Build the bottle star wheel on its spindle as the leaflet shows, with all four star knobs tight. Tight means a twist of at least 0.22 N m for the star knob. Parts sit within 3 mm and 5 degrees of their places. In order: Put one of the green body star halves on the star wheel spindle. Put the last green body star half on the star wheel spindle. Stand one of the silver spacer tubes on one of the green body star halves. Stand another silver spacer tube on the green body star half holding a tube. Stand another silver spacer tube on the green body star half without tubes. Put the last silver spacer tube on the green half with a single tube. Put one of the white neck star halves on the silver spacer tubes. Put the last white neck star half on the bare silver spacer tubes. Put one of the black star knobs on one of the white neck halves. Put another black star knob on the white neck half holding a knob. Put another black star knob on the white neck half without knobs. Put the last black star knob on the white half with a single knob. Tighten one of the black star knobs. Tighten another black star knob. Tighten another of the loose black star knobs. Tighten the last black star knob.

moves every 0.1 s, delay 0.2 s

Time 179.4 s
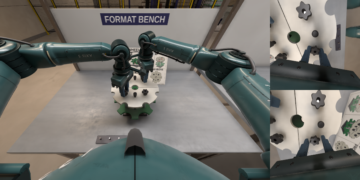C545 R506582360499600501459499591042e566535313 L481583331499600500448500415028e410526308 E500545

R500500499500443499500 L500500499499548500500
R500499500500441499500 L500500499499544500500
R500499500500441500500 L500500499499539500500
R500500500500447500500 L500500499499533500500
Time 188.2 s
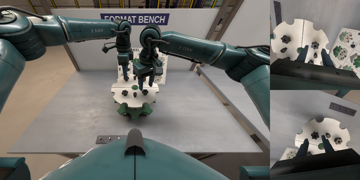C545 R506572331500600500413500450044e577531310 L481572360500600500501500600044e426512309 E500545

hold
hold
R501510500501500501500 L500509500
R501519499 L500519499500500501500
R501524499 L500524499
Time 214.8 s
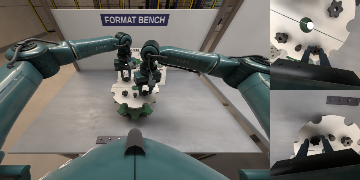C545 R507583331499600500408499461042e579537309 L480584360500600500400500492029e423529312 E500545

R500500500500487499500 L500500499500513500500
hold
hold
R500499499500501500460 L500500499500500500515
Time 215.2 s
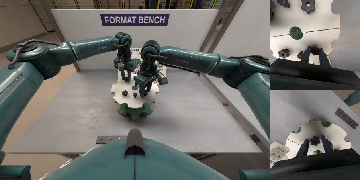C545 R507583331499600501432500426042e579537309 L480584360499600500406500535028e423529312 E500545

R500499499500501500460 L500500499500500500514
R500500500500500500464
hold
hold
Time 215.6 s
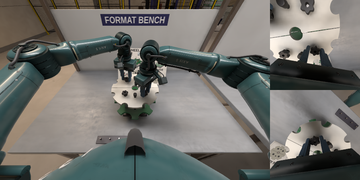C545 R507583331500600501432500426029e579537310 L481584360499600500407500536038e423529312 E500545

hold
R500500500500513500500 L500500500500487500500
R500500500500535501500 L500500500500465500500
R500500500500551501500 L500500500500448500500e500495499
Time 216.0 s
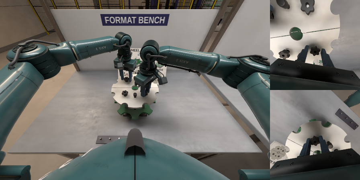C545 R507583331500600501432500427028e579537310 L480584360499600500406500534042e423529312 E500545

R500500500500557500500e501498500 L500500500500442500500
R500500500500559500500 L501500500500442500500
R500500500500559500500 L501499500500442500500
R500500500501559500500 L500500500500441500500
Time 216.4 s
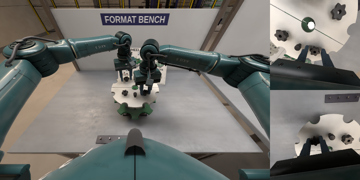C545 R506582331500600500401500489028e579536310 L480583360499600500407499464042e423527312 E500545

R501500500501558500500 L500500500500442500500
R501500500501558500500 L500500500500442500500
R501500500501558500500 L500500500500442500500
R501500500501558500500 L500500500500442500500
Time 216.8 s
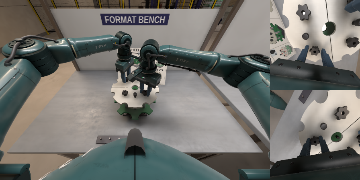C545 R506582331499600500426499568028e579536310 L481583360499600500465499406042e424526312 E500545

R501500500501558500500 L500500500500442500500e501494499
R501500500501558500500e501497500 L501499500500442500500
R501500500501558500500 L500499500500442500500
R501500499500559500500 L500500500500442500500
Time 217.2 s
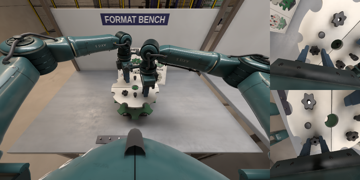C545 R506582331499600500500500600028e579536310 L481583360499600500545500411042e424525311 E500545

R501500499500558500500 L500501500500442500500
R501500499500559500500 L501499500500441500500
R501500499500559500500 L500499499500441501500
R501500499500558500500 L500500499500442501500
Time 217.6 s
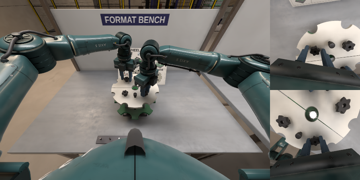C545 R506583331499600500574500567028e579536309 L481584360500600499597500474042e424523311 E500545

R501500499500557500500e502496499 L500500500500443500500
R501500499500558500500 L501500500500442500500
R501500498500559500500 L500500500500441500500
R500500498500558500500 L500499500500442500500
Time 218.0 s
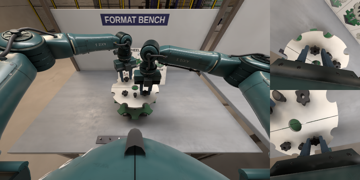C545 R506583331499600501599501490028e579536309 L481584360499600499584501554042e425522311 E500545

R500500499500558500500 L500499499500443500500
R500500499500552500500 L500500499500448500500e502492498
R500500499500542500500 L500500500500458500500
R500500499500527500500 L500499500500472500500
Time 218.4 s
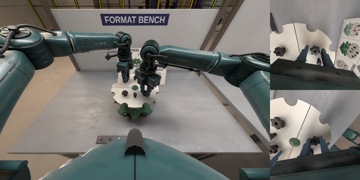C545 R507583331499600501559501420028e579535309 L481584360499600499517501599042e425520311 E500545

R500500499500513500500 L500500500500487500500
hold
hold
L500500500500500500500
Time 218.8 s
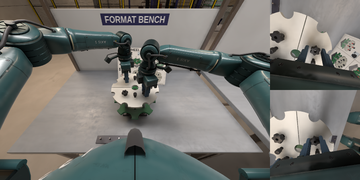C545 R507583331499600501530501405028e579535309 L481583360499600500483500599042e426517310 E500545

hold
R500500499500500500515 L500500499500500500460
R500500499500500500514 L500499499500500500460
L500499500500500500464
hold
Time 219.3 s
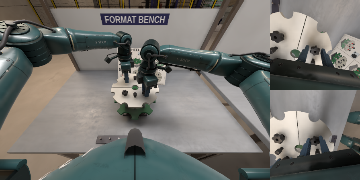C545 R507583331499600501530501404032e579535309 L481583360499600499483500599036e426517310 E500545

hold
hold
R500500500500487500500 L500499499500512500500
R500500500500465500500 L500499499500533500500
R500500500500449500500 L500499499500549500500
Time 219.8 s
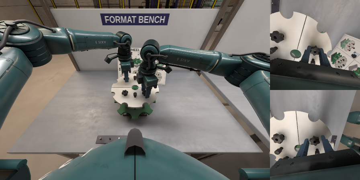C545 R507583331499600501530501404042e579535309 L481583360499600500483500599028e426517310 E500545

R500500500500442500500 L500499499500555500500
R500500500500442500500 L500499499500555500500
R500500499500442500500 L500499499500555500500
R500499499500442500500 L500499499500555500500
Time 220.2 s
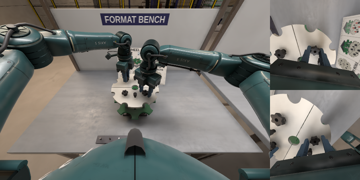C545 R507583331499600501581501441042e579535309 L480583360500600500542501591028e425519311 E500545

R500499499500442500500 L500499499500555500500
R500500500501442500500 L500499499500555500500
R499500500501443500500e501498500 L500499499500555500500
R500500500500442500500 L500499499500556500500
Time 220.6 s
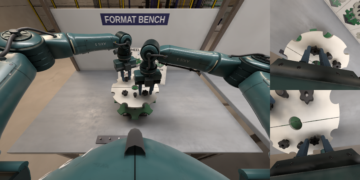C545 R507583331499600500598501520042e579536309 L480583360499600500594501534028e424522311 E500545

R500499500500442500500 L500500499500555500500
R500500499500442500500 L500500499500555500500
R500500499500442500500 L500500499500555500500
R500500500500442500500 L500500499500555500500
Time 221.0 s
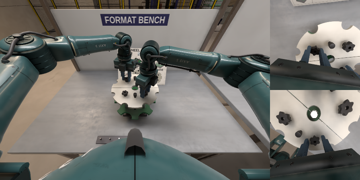C545 R507583331499600501551500586042e579536309 L480584360499600500590500457028e424524311 E500545

R500500500500442500500 L500499499500555500500
R500500500500442500500 L500499499500555500500
R500500499500442500500 L500500499500556500500
R500499499500442500500 L500500499500556500500
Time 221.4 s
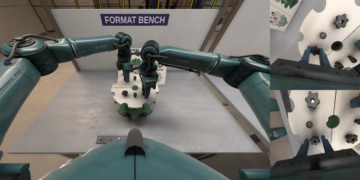C545 R507583331499600501471499596042e579537309 L480584360499600500533500406028e424526311 E500545

R500499499500442500500 L500500499500555500500
R500500500500442500500 L500500499500555500500
R500500500500441500500 L500500499500556500500
R500500500500441500500 L500500499500554500500
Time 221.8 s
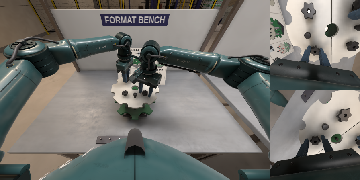C545 R507583331499600501410499543042e579537309 L480584360499600500456499410028e424527312 E500545

R500500500500441500500 L500500499500549500500
R500500500500448500500 L500500499500543500500e501497500
R500500499501457500500 L500499499500539500500
R500500499501472500500 L500499499500534500500
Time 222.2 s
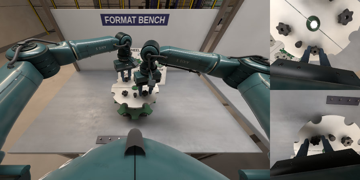C545 R507583331499600500408499462042e579537309 L480584360499600500407499464028e423529312 E500545

R500499500500487499500 L500499499500529500500
L500499499500521500500
R500500500500500500500 L500499499500511500500
hold
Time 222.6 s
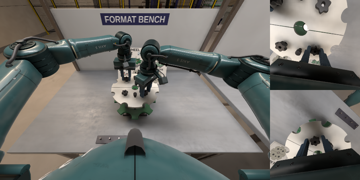C545 R507582331499600501432500426042e579537309 L480583360499600500401499511028e423527312 E500545

hold
hold
R500500499500500500460 L500499499500502500516
R500500499500500500460
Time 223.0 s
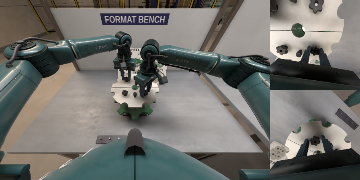C545 R507583331499600501432500426042e579537309 L480583360499600500402499520028e423528312 E500545

R500500500500500500462
hold
hold
hold
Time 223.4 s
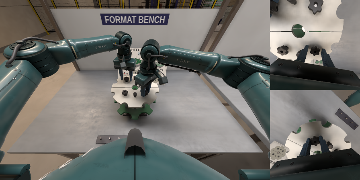C545 R507583331499600501432500426029e579537310 L481583360499600500402499521044e423528312 E500545

R500500500500512500500
R500500500500534500500e500496501
R500500500500550500500
R500500500500556500500
R500500501500557500500
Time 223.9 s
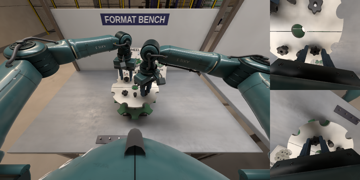C545 R507583331499600501418500442028e579536310 L480583360499600500402499521044e423528312 E500545

R500500501500557500500
R500500501500557500500
R501500501500557500500
R501500500500557500500
